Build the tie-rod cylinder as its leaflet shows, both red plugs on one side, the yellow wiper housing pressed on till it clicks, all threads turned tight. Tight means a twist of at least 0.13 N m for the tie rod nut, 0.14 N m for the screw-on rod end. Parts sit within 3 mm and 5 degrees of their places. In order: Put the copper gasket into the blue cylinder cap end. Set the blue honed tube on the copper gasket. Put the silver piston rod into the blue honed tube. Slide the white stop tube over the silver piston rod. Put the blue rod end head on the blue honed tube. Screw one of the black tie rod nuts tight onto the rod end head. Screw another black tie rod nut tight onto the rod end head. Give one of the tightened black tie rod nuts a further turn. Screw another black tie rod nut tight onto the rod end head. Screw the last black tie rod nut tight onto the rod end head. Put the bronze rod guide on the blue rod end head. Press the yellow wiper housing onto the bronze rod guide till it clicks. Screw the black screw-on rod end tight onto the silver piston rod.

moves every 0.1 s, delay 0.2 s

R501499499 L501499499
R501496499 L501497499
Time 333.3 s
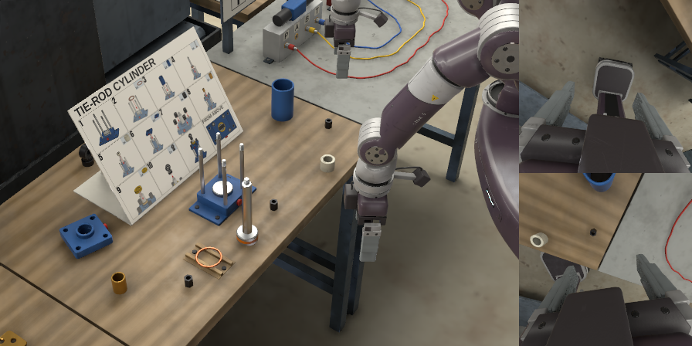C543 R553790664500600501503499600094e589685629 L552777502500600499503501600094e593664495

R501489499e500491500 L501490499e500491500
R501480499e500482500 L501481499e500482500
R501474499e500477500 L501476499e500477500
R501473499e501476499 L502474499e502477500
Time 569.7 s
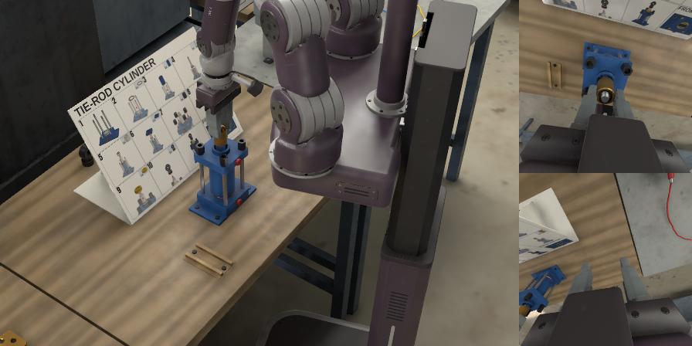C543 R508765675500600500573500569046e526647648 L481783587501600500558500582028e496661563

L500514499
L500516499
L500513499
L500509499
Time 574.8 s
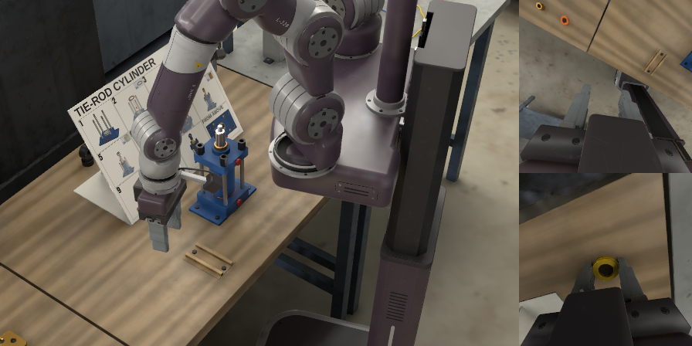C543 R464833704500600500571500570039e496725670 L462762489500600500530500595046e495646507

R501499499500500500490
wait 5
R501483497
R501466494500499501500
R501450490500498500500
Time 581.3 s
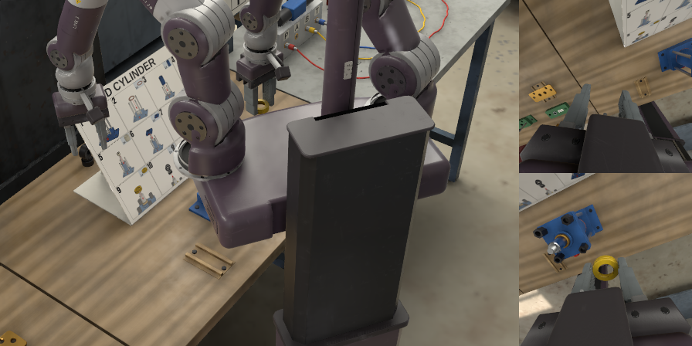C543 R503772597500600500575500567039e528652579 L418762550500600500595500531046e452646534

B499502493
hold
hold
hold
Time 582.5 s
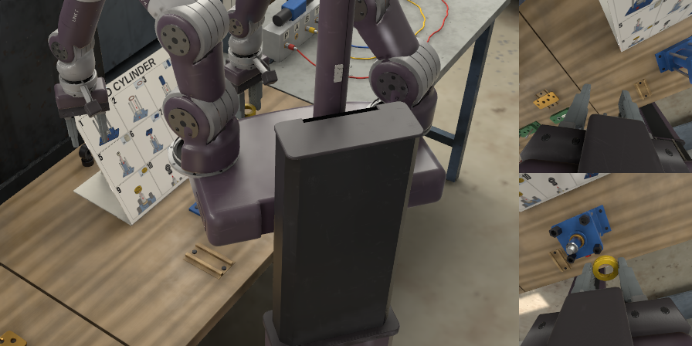C543 R493772592501600500569499573039e522655574 L417762555500600500597500526046e450646537

R485506494500494501500
R494504497
hold
R501499499
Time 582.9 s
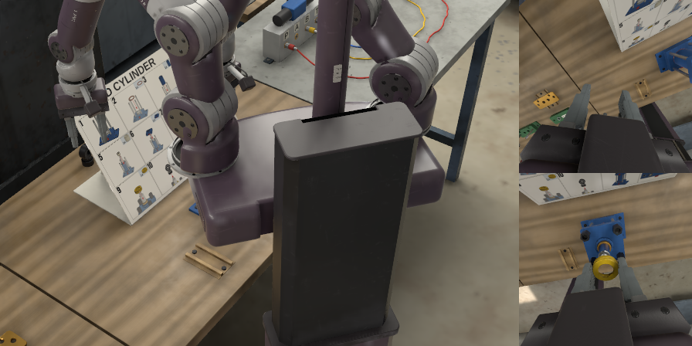C543 R481773588500600500559500581039e515659571 L417762555500600500597500526046e450646537

hold
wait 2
R502500500
hold
R502499500
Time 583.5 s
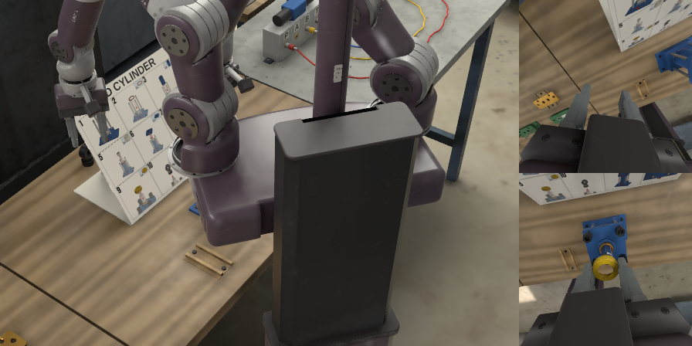C543 R480774587500600500558500582039e515659571 L417762555500600500597500526046e450646537

hold
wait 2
R501510500
R501519501
R501519501
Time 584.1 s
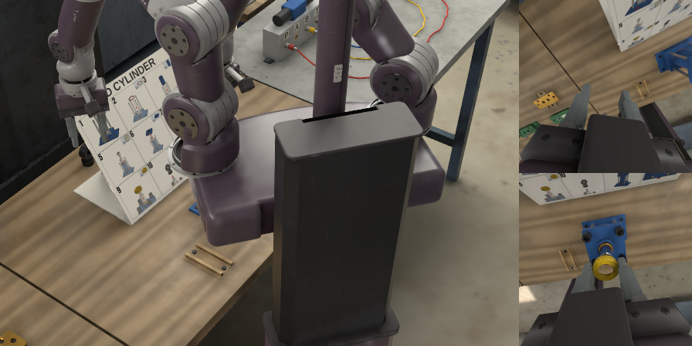C543 R480774587500600500558500582039e515659571 L417762555500600500597500526046e450646537

R502514500
R502509500
R501505500
R501502499
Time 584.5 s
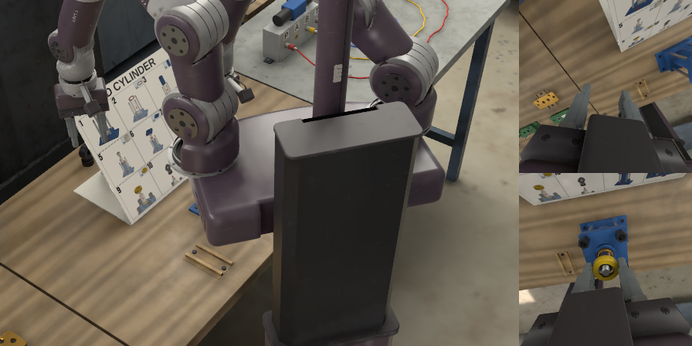C543 R480782588500600500558500582039e511664573 L417762555500600500597500526046e450646537

hold
hold
hold
R502509500
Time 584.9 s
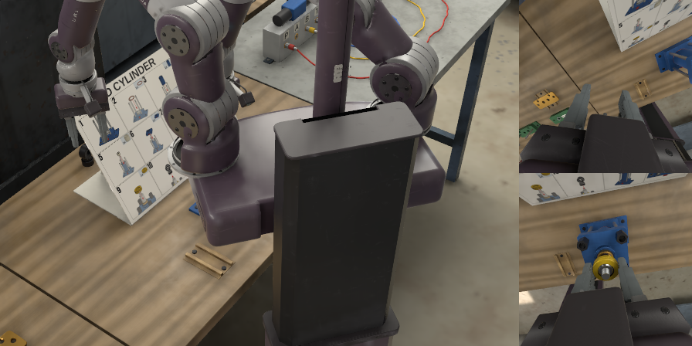C543 R480783588500600500558500582039e511665573 L417762555500600500597500526046e450646537

R502518500
R501517499
R501513499
R501509499
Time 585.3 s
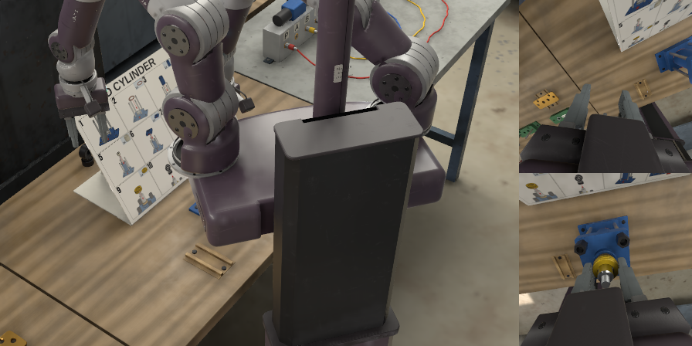C543 R480788588500600500558500582039e509668574 L417762555500600500597500526046e450646537

R502507499
R502508500500500500500
R502510500
R502511500
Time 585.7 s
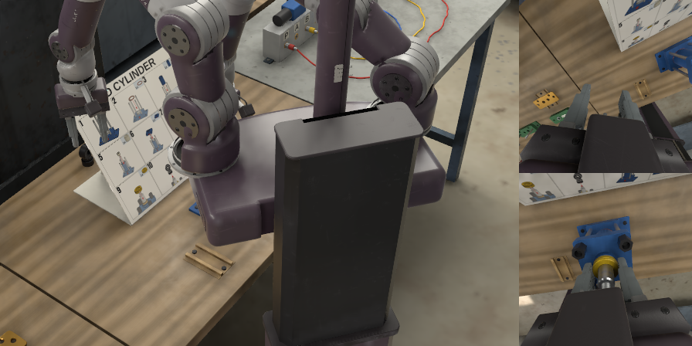C543 R480791588500600500558500582039e507671575 L418762555500600500597500526046e450646537

hold
hold
R502507500
R502504500
R502500500
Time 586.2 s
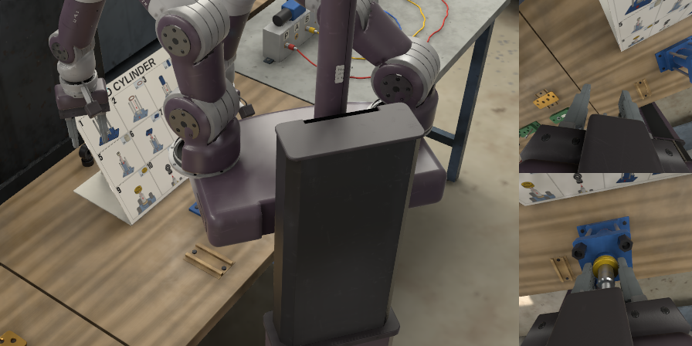C543 R480791588500600500558500582039e507671575 L418762554500600500597500526046e450646537

R502497500
hold
hold
hold
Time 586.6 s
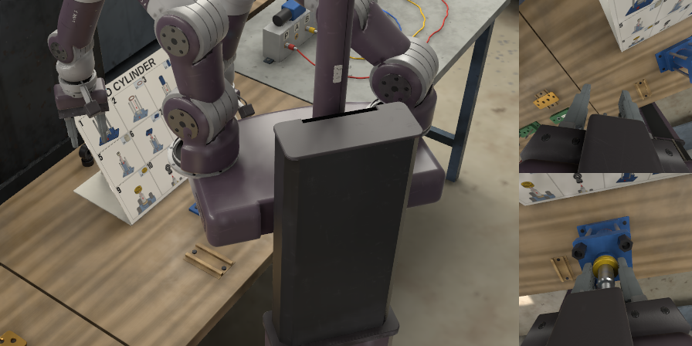C543 R480791588500600500558500582039e507671575 L417762555500600500597500526046e450646537

hold
R501497500500500500510
R501497500500500500509
hold
R502499499
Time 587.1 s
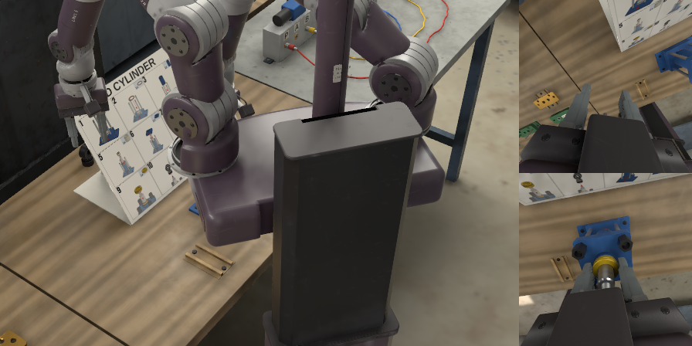C543 R480791588500600500558500582049e507671575 L417762555500600500597500526046e450646537

hold
hold
hold
R501484500 L498499511500504500500
R502469500 L494499525500508500500
